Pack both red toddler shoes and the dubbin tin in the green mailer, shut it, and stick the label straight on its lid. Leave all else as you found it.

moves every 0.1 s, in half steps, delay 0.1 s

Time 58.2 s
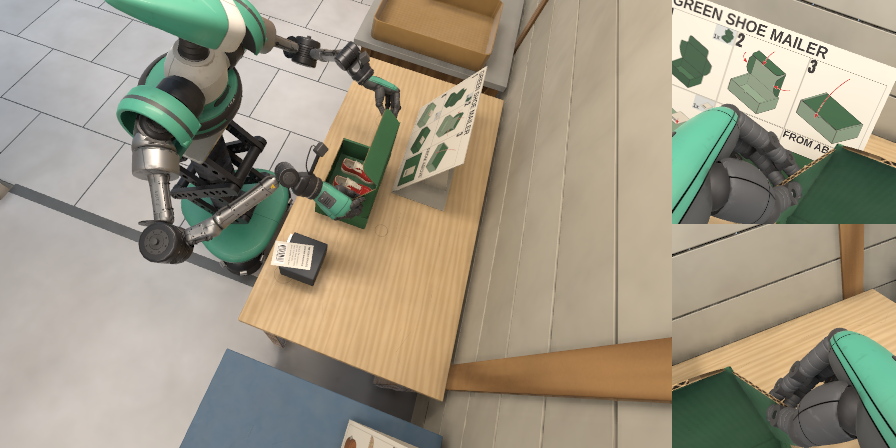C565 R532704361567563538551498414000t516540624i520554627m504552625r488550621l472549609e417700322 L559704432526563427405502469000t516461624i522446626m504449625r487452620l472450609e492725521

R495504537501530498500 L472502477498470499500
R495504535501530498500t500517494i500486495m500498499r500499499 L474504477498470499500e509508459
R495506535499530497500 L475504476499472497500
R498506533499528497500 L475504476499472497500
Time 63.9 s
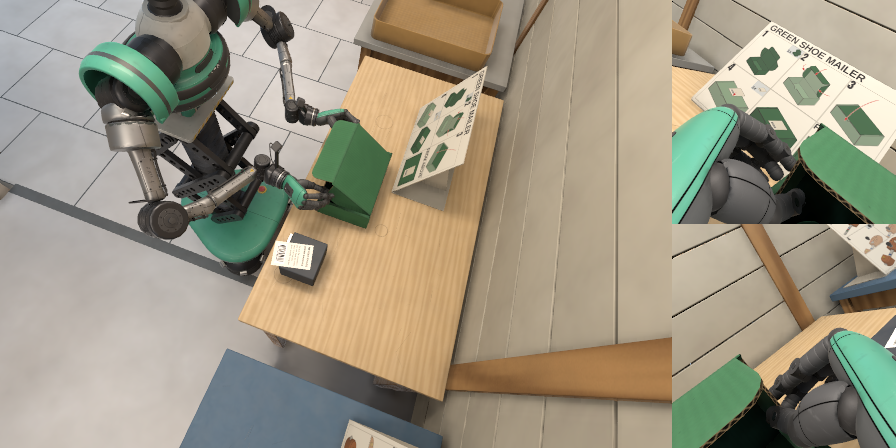C565 R513727375596526508514475404001t515538625i521556627m505552624r488549620l472549609e409699337 L535727433567526431426525438016t515468624i520438625m504438625r487438621l472435609e466710531

hold
Lt500501500r500499501l500499500
L489494507t500506500i500497499m500494501r500493501l500494500
L469492520t500512500i500489499m500488501r500490500l500489500
L467486543t500516500i500484499m500486500r500488500l500487500
Rt502517494m499499500 L482478566t500515500i501481499m500486500r500485500l501486500
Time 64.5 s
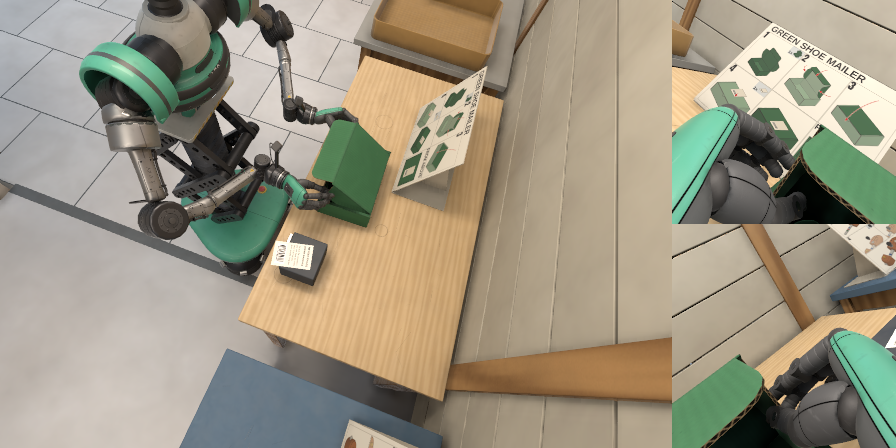C565 R513727375596526508515475404000t515538625i521556627m505551624r488549620l472549609e409699337 L531726436567527431426525438031t515477625i520431625m504429626r487430622l472427609e464709536

L507466571504504501500i501489501r500489500e502432569
L527452559511510504500e516416566
L542440535521516508500l500498500
L546440509528520511500i500501500
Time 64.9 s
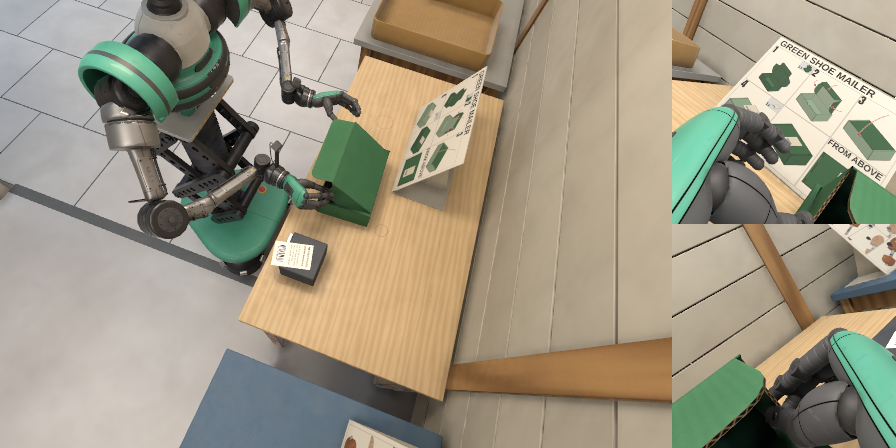C565 R514727375596526508515475404000t515538625i521556627m504551624r488549620l472549609e409699337 L533718449563532429422527443056t515488625i521417625m504418626r487417622l473416609e466693549

L542436486531524509500
L531438473531524509500
L518446464530524511500
Rm500501501 L507454458530524511500
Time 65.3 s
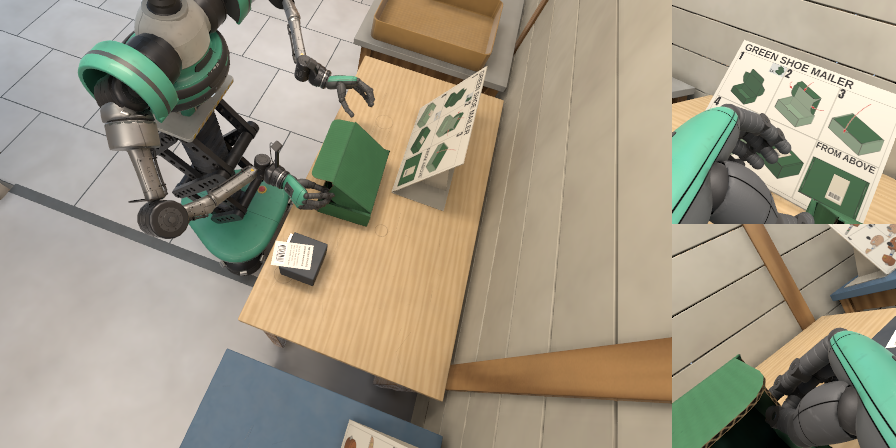C565 R513727375596526508515475404000t515538625i521556627m504551624r488549620l472549609e409699337 L540706445548551429413531463056t515489624i521418625m504418626r487417622l473415609e472683551

L496460447530524511500
L488466440530524511500
Rm501498498 L479474430530526511500e551500449
L471480425531526509500e556502438
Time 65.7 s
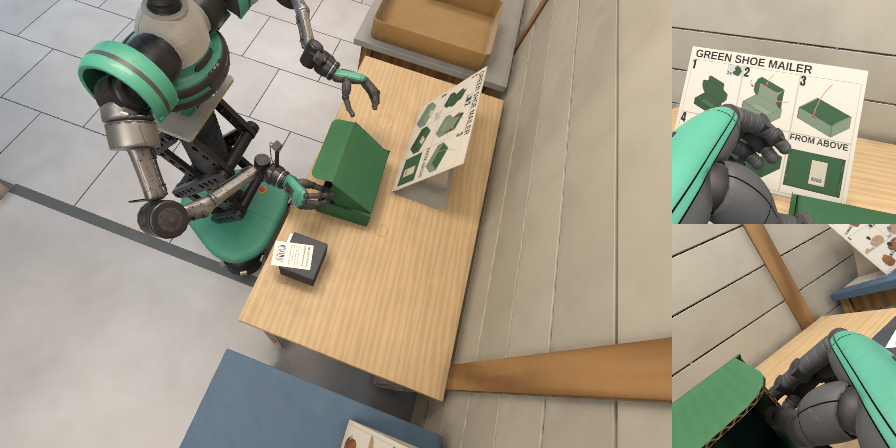C565 R513727375596526508515475404000t515538625i521556627m504552625r488549620l472549609e409699337 L538699434532569435405529485056t515489624i521418625m504418626r487417622l473415609e482683543

L463486418531526509500e557506423
L456492413531524509500e555506410
L453498410530524511500
L450504406530524511500
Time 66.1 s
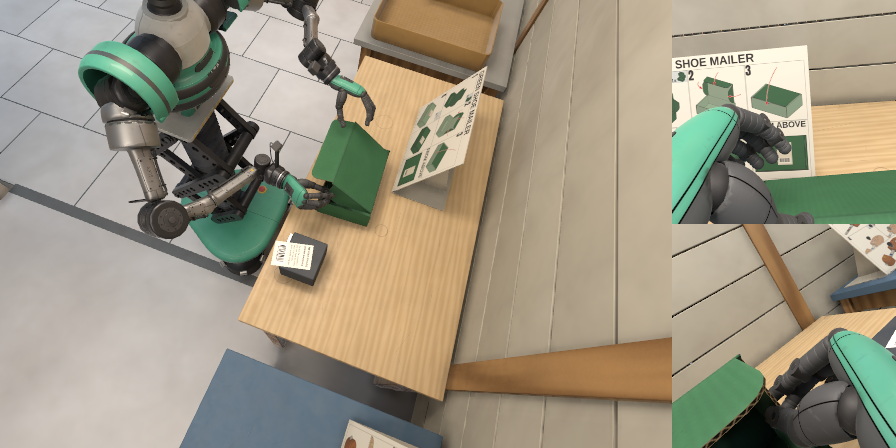C565 R514727375596526508515475404000t515538625i521556627m505551624r488549620l472549609e409699337 L530698417515584448403523508056t515489624i521418625m504418626r487417622l473415609e493684525

L447512403531524509500
L447516403531524509500e532490382
L452518413526522510500e521486394
L462516430521518508500e511488414
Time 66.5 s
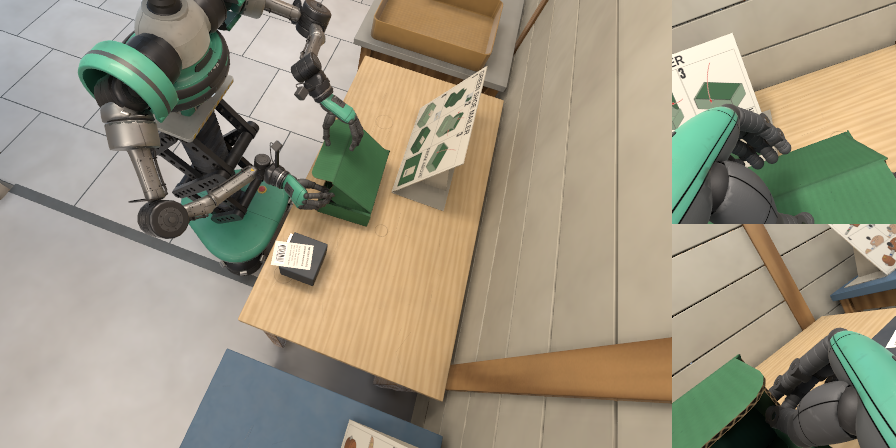C565 R514727375596526508515475404000t515538625i521556627m505551624r488549620l472549609e409699337 L518701398500594466405511528056t515489624i521418625m504418626r487417622l473415609e500682501

Ri498481492m499500500 L476512457513510505500
hold
L499500497
Rm500498499
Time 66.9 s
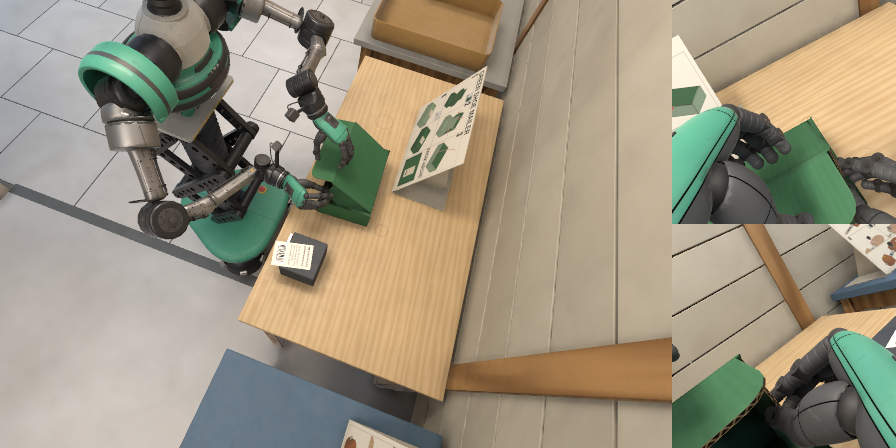C565 R514727375596526508515475404000t515538625i519555626m504551624r488549620l472549609e409699337 L514703390495597474406505535056t515489624i521418625m504418626r487417622l473415609e500682494

hold
hold
Rt500512496i501486495m500499500 L501512503501498498500
Rt500504499i501497499m501500500 L501526503501496498500
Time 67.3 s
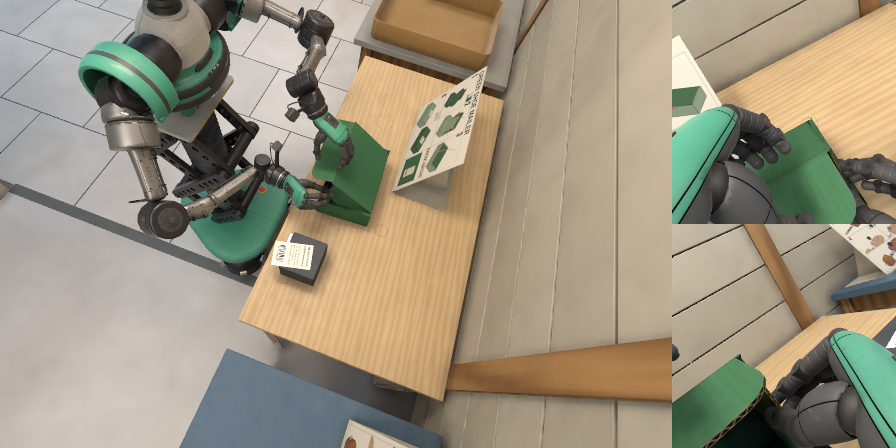C565 R514727375596526508515475404000t515538625i518554626m504550623r488549620l472549609e409699337 L514704390496596474406506534056t515489624i521418625m504418626r487417622l473415609e500682494

Rt500499500i500501500m500501500r500501500l500501500 L501532503498494499500
Rt500499500i500501500m500502500r500502500l500502500 L499528502498494499500
Rt500498500i499501500m499502500r500503500l500503500 L499518502
R496500500t500501500i500499500m499500500r500501500l500501500
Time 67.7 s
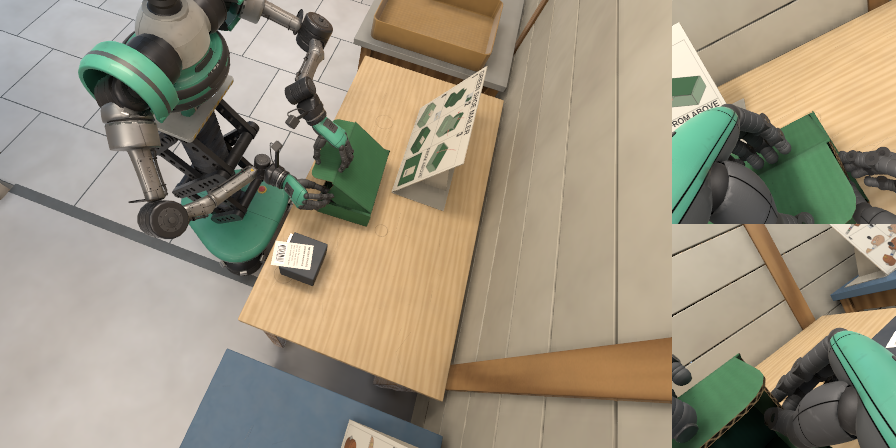C565 R514727375596527508515475404003t516536625i518557627m504552624r488550620l472550609e409699337 L514709391498596473405506531056t515489624i521418625m504418626r487417622l473415609e499684495

R478496502t500497499i499502499m500503500r500503500l500503500e477506500
R457490501t500493500i500510499m500510501r500511501l499512500e456504496
R444484479t499486499i502509498m501516501r500517501l500520500e444484479 Lt499499500
R447478454498498499500t499484499i503516499m500519501r500520501l499520500e437466468 Lm501500500
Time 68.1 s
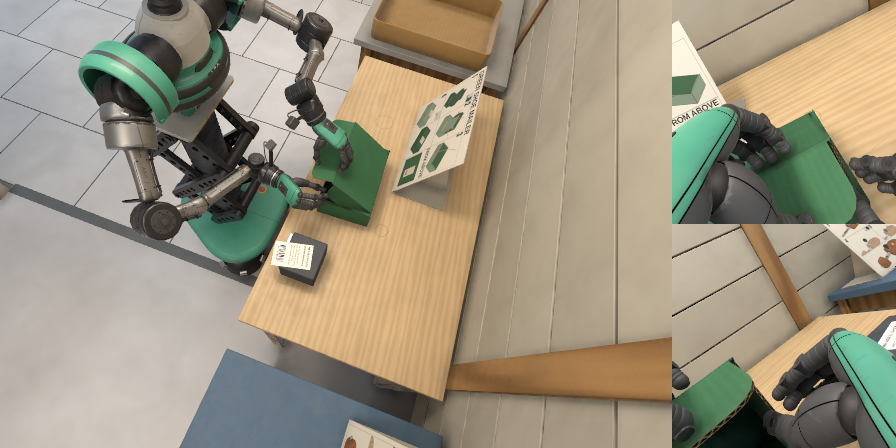C565 R506725374596527508515475404018t515529625i518564625m503561624r488561621l472562609e402698335 L514710391498596473405506531057t515489625i521418625m504417626r487417622l473415609e499684495

R463482445496492505500t500483500i502517500m500519501r500519501l500518500 Lm501500499
R483486455491482512500t500487500i501516501m500515501r500515500l501513500
R505492470487476517500i501509500
R519496484485472518500t500497500l501506500
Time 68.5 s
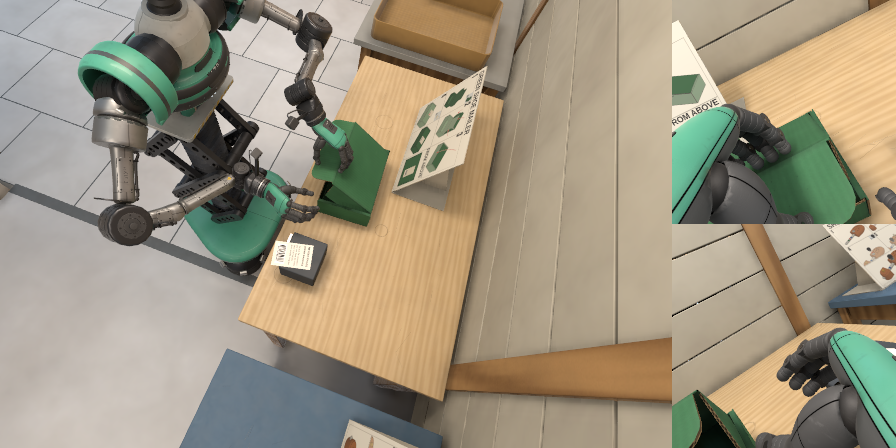C565 R502723365592534517527471408054t515512624i520582626m504582625r488582621l472582609e392687328 L514710391498596473405506531056t515489625i521418625m505418625r487417622l473415609e499685495

R528500489484470520500 Lm499500501
R534500489482468519500
R538500489484468520500
R540500490484470520500
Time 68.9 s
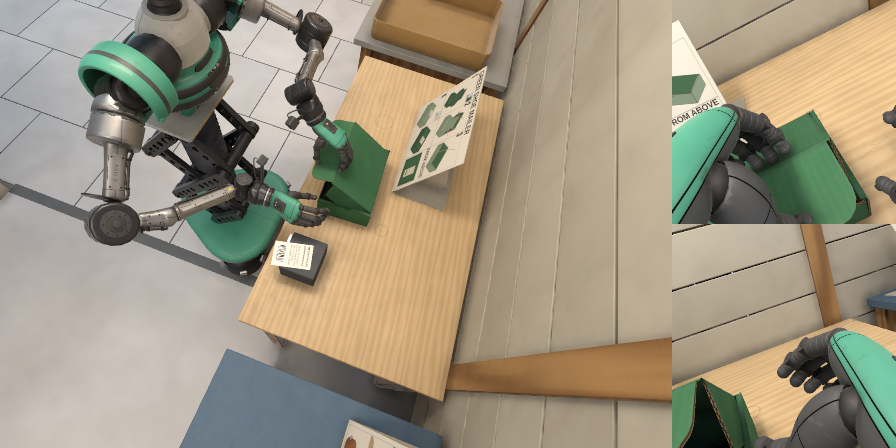C565 R508724364581549531551466421056t515511625i521583625m504582626r488583621l473585609e391680325 L514710391498596473405506531056t515489625i521418625m504417626r487417622l473415609e499685495

R543500488484470520500
R545500489483470521500
R547498490483470521500 Lm500501499
R550500493484468520500
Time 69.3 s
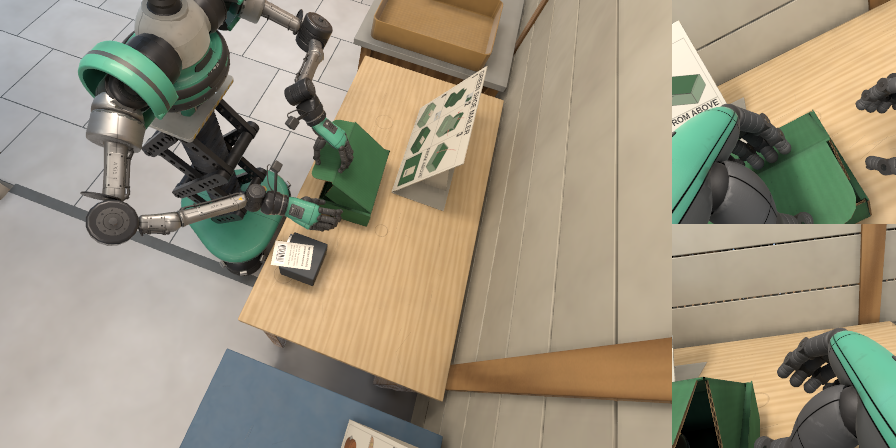C565 R517725362565565540571467438056t515511625i521583625m504582626r488583621l473585609e395676323 L514710391498596473405506531056t515489625i521418625m504417625r487417622l473415609e499685495

R552500494484468520500
R552502494482470519500e568450496
R551502496482470519500 Lt501500500
R551504496484470520500
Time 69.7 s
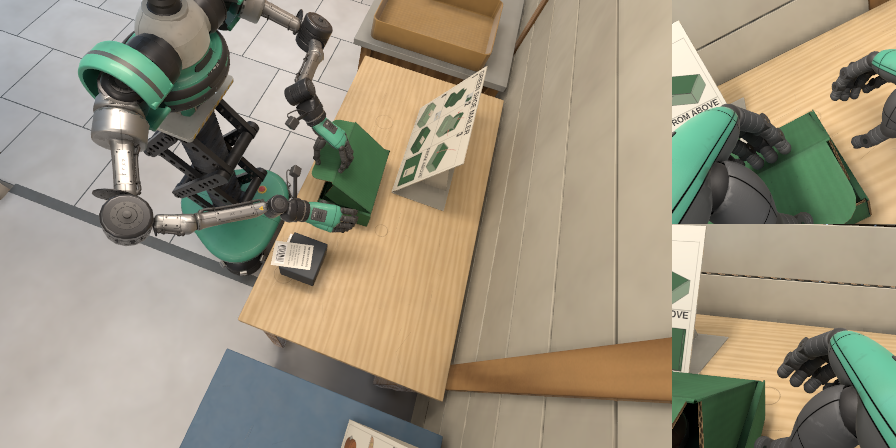C565 R527726361545577545587472460056t515511625i521583625m504582626r488583621l473585609e409667323 L514710391498596473405506531056t515489625i521418625m504418625r487417622l473415609e499685495

R550504498484470520500 Lm500500501
R548504497482470519500
R541504492483474517500
R533502491485480516500e589422564 Le500500500
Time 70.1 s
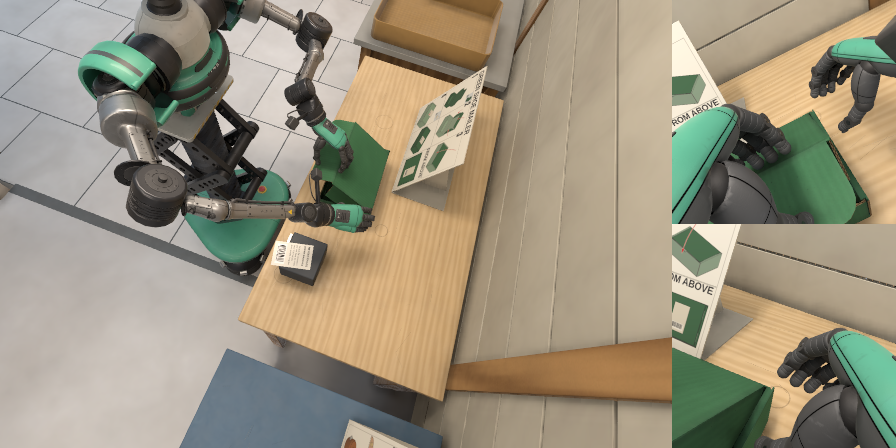C565 R536727361525587543597480483056t515511625i521583625m504582626r488583621l473585609e431645331 L514710391498596473405506531056t515489625i521418625m504417626r487417622l473415609e499685495

R527506495486480514500e566464553 Le500500500
R528512500485476516500e557496547 Lt499500500
R529518502484472520500e555514546
R528524506483472521500e556526549 Lm501501499
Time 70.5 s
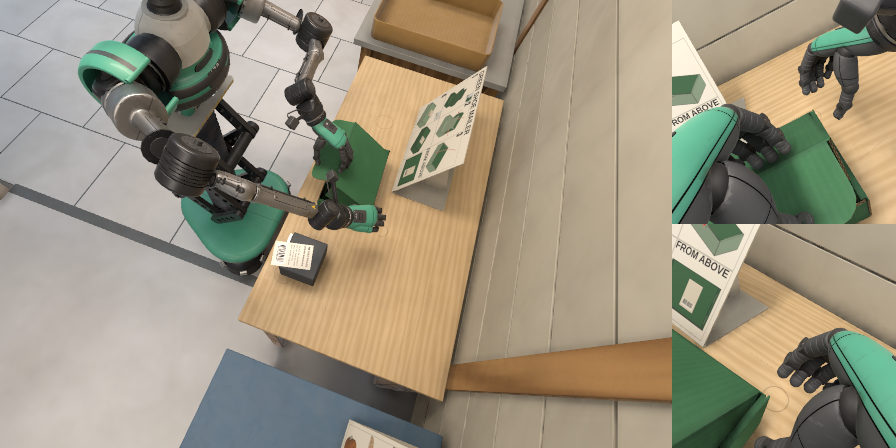C565 R542729360508593537600491502056t515511625i521583625m504582626r488583621l473585609e444642342 L514710391498596473405507531056t515489625i521418625m504417626r487417622l473415609e499685495

R524524511484472520500e550532549
R517520511485476516500e539536538
R510514508489482511500e526530527
R503508503493490506500e513516516 Lm499500500
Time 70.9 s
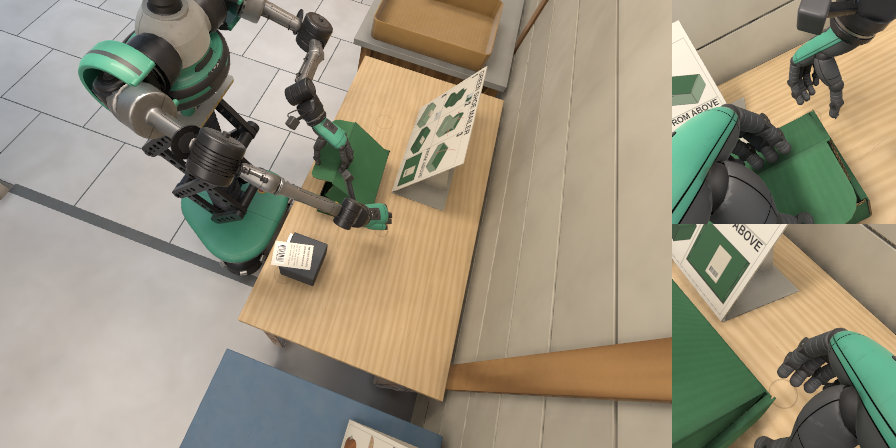C565 R545734362490596527598504519056t515511625i521583625m504582626r488583621l473585609e452649350 L514710391498596473405506531056t515489625i521418625m505418625r487417622l473415609e499685495

hold
Lm499500501
hold
R500500500
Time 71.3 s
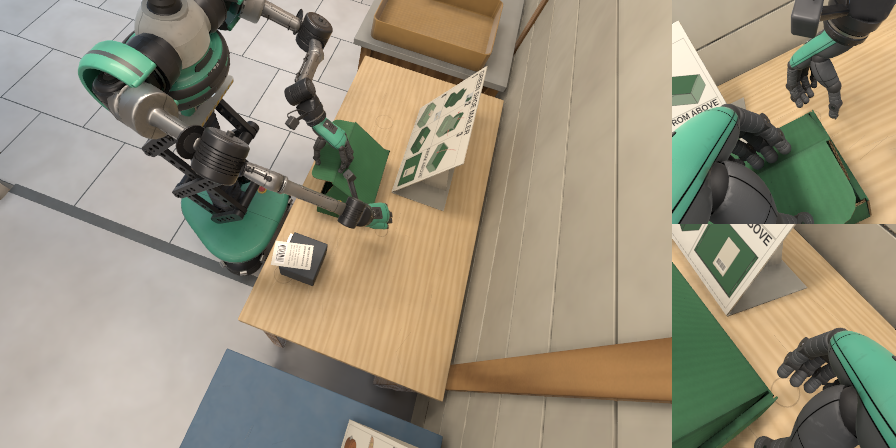C565 R545734362489596526598505521056t515511625i521583625m504582626r488583621l473585609e453649351 L514710391498596473405507531056t515489625i521418625m504417626r487417622l473415609e499685495

hold
R499508504
R496524511e500518496 Lm500501500
R492530516500498500500e497522492 L500502500498500495500
R487522518e493510489 L500504500497500486500
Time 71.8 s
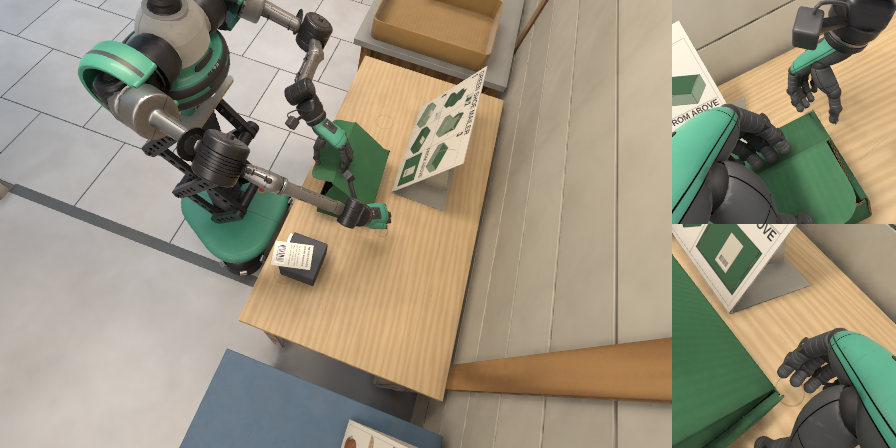C565 R544738363489596526598506521056t515511625i521583625m504582626r488583621l473585609e453652350 L514710391499596473405508531057t515489625i521418625m504418626r487417622l473415609e499685495

R488510515 L498508499492500476500
R493502508 L498510499489498468500
L503516499487498465500
L510524495489500466500
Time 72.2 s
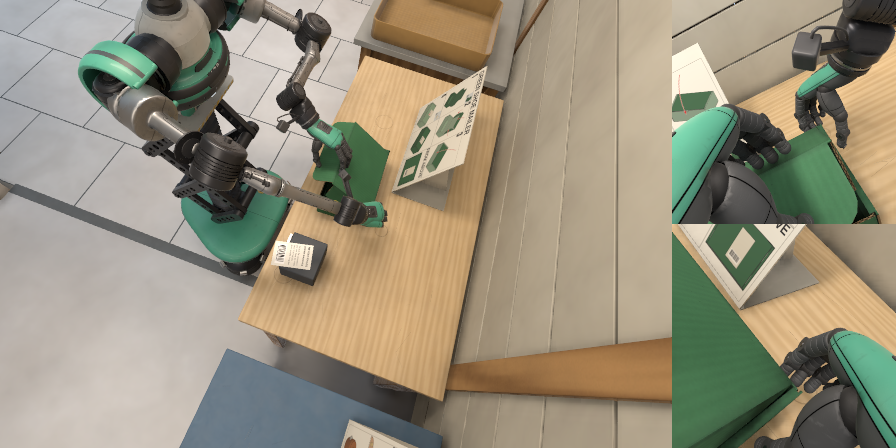C565 R542740365489596526598505521057t515511625i521583625m504582626r488583621l473585609e452652349 L515712391519592467409529529057t515490625i521418625m504418626r487417622l473415609e497687498

Ri500499500 L517528494492500476500t500498500e495510507
L522526491497500492500
L527524491502500507500t501496500
L530522490506500517500
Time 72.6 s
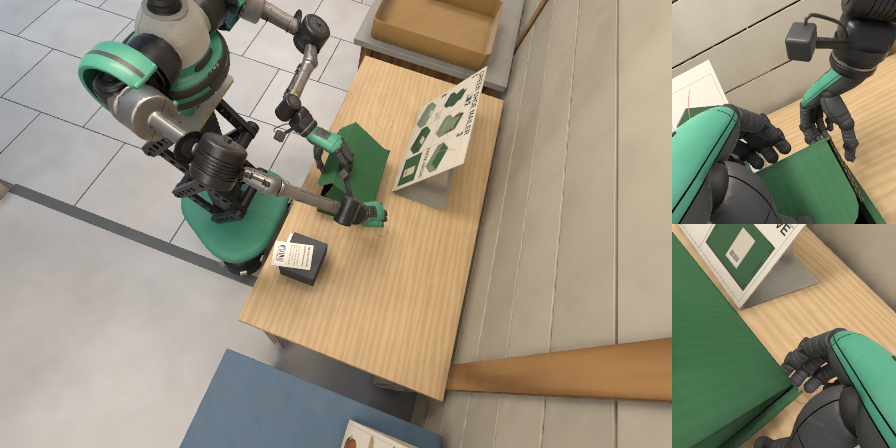C565 R542740365489596526598505521057t515511625i521583625m504582626r488583621l473585609e452652349 L519717389526590465411536529059t515491624i521418625m504418626r487417622l473415609e497689498

L529522492507500522500i500502500m500502500r500505500l500504500
Ri501498501 L524522492507500522500t500491500i500504500r500507500l500507500
L514526497r500501500
Ri501497500 L500528500500498496500t500488500
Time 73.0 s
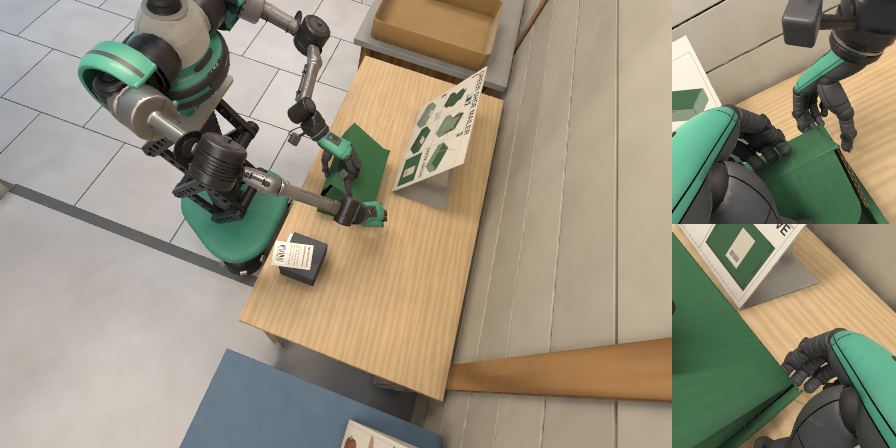C565 R542740365489596526598505521057t515511625i521584626m504582626r488583621l473585609e452652349 L523720388514594468408524530060t515494624i521421625m504418626r488419622l473421609e497688496

Ri501496500 L487534506495498485500
L482536508494500483500
L480536507493500485500t500490499m500504499
L480532507495500485500t500492499e488516508
